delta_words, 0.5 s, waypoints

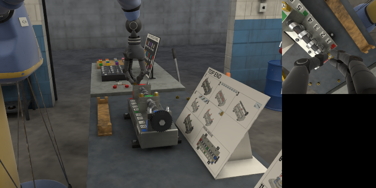R -32 331 1219, 1 100 0, -82 1 57, 3, tips 0 -13 176, 15 12 177, -15 12 178. Base. Camera 513, -1 31 95, 100 2 0

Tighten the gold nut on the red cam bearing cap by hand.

R left 4 down 1 near 2 cw 56 close 3t500505498i500496499m500496498 B500500500
